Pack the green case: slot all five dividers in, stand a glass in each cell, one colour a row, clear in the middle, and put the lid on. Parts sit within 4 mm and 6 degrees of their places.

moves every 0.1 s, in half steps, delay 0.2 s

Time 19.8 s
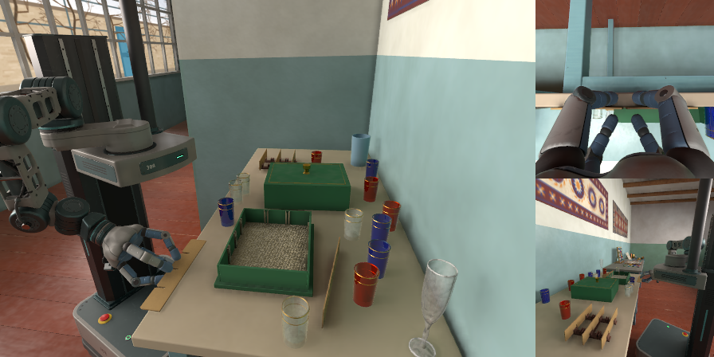C523 R437618397587547484546437563040t500471657i530500657m500530657r470500657e365528396

Rt500506499i493500498m500493498r507500498
R500500500r507500498
Rt500497501i502500502m500503502r498500502
Rt500495502
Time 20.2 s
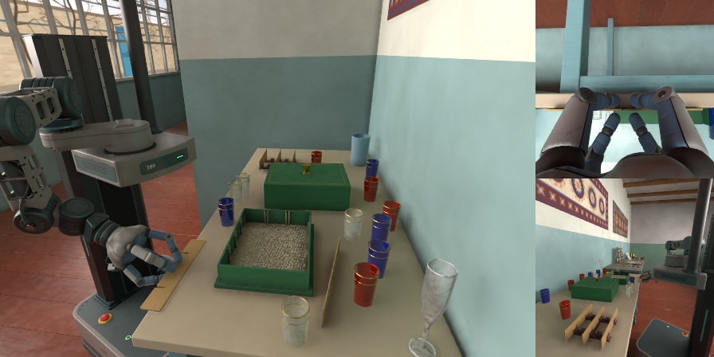C523 R439618397587547484546437563026t500478656i523500655m500522655r477500655e368528395

Rt500501501i500500502m500500502r500500502
Rt500503501
Rt500504500m500496500r504500500
Rt500504500i496500500m500496500r504500500
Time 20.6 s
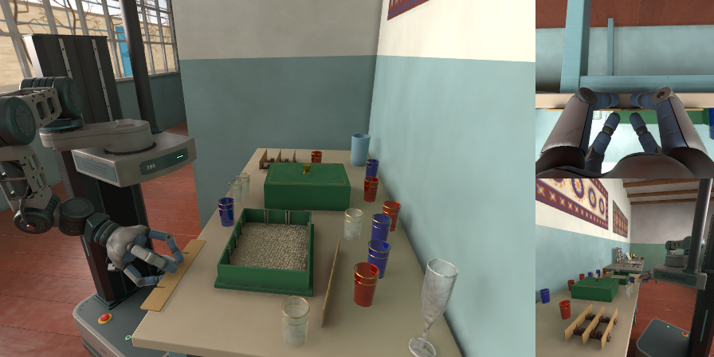C523 R439618397587547484546437563029t500476657i524500657m500524657r476500657e368528395

Rt500505500i496500500m500496500r504500500
Rt500505500i496500500m500496500r504500500
Rt500505500i496500500m500496500r504500500
Rt500505500i496500500m500496500r504500500
Rt500506499i496500500m500496500r504500500
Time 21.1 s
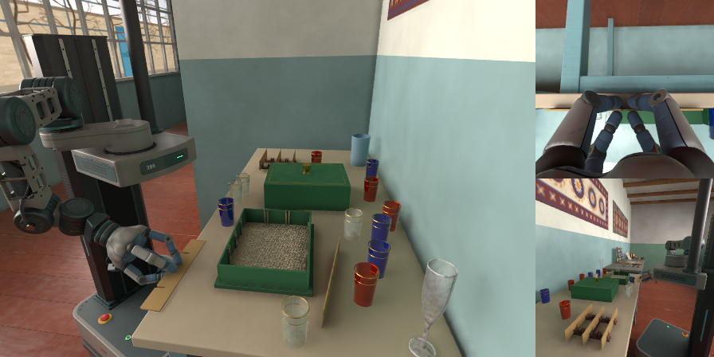C523 R439619397587547484546437563018t500482658i520500657m500519657r481500657e368528395

Rt500506499i496500500m500496500r504500500
Rt500502499i498500500m500501500r499500500
Rt500506497i494500497m500493497r507500497
Rt500510494i487500493m500486492r514500492
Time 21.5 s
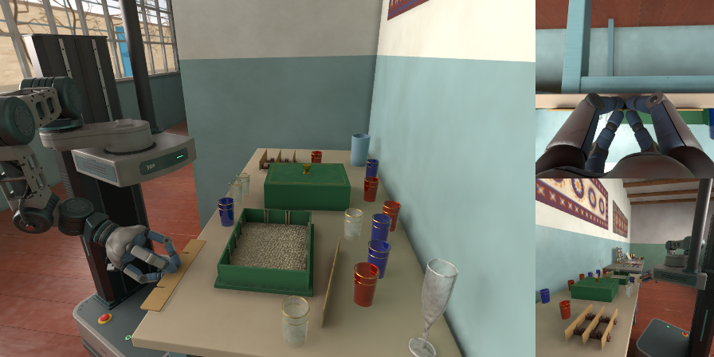C523 R439619397587547483546438563012t500485659i516500658m500516658r484500658e367528395

Rt500513493i482500490m500481489r519500489
R503494501i484500491
R503488501t500511494
R504478500m500484491r516500491
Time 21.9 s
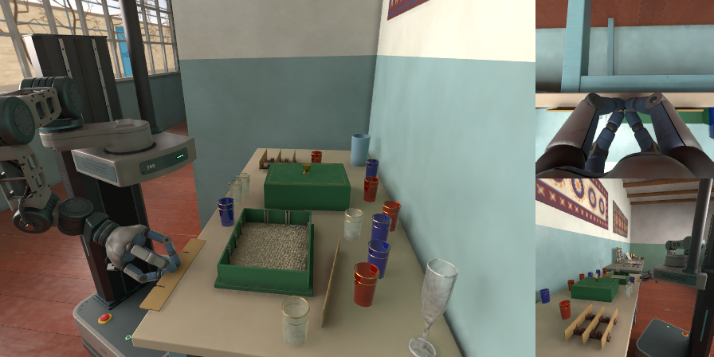C523 R439618397587547483546437563008t500487657i513500656m500514657r486500657e367528395

R508468498
R512460498t500508496i490500494m500488493r512500493
R519452497t500506498i493500496m500491495r509500495
R519460497
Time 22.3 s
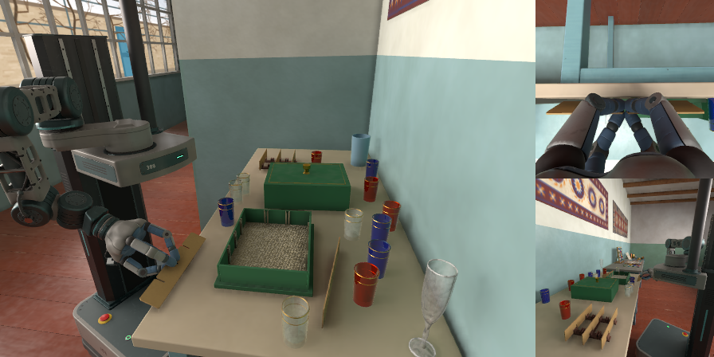C523 R440613396587547483546437563005t500489656i512500655m500512656r488500656e368523395

R511480499
Rt500506497r510500495
hold
hold
